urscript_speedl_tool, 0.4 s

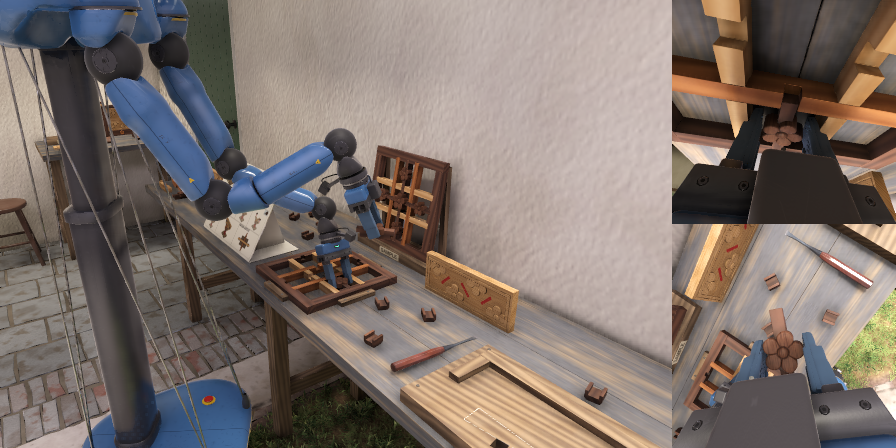R 89 444 1126, 37 93 1, -23 11 -97, 42. L 4 692 1323, 21 93 -31, 83 0 56, 47. Base. Camera 714, 0 36 93, 100 1 0

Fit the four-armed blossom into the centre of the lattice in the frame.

speedl(in_tool([-0.136, -0.063, 0.042, 0.09, -0.02, -0.37]), a=5) # right
rq_move(168) # right
speedl(in_tool([-0.019, 0.026, -0.136, -0.02, 0.06, 0.04]), a=5) # left
rq_move(127) # left
set_base([0.000, 0.000, 0.000])
